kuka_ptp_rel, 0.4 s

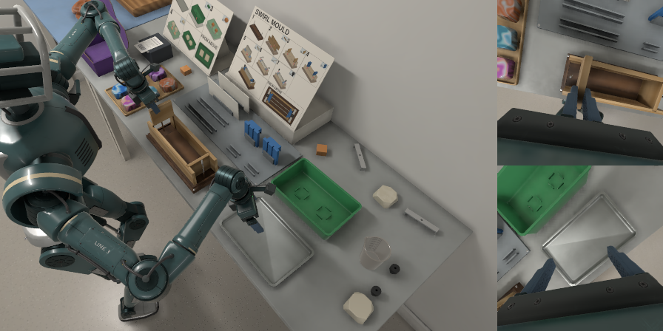R joints 72 54 -66 97 -114 86 48, 549 -300 139, 33 -5 -94, -14 -99 0, 98. L joints 105 58 -100 140 -98 89 103, 340 205 163, 24 9 -97, 35 -94 0, 11. Torso joints 415. Base. Camera 355 -800 1087, 19 57 -80, 95 -31 1

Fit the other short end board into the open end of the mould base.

R: PTP_REL {A1 -0.12, A2 0.00, A3 -0.05, A4 -0.01, A5 -0.09, A6 -0.14, A7 0.03}
L: PTP_REL {A1 -2.41, A2 -0.41, A3 -2.08, A4 0.12, A5 -3.97, A6 -1.54, A7 1.05}
L: GRIP(0.0)
SET_torso({t1 1.2})
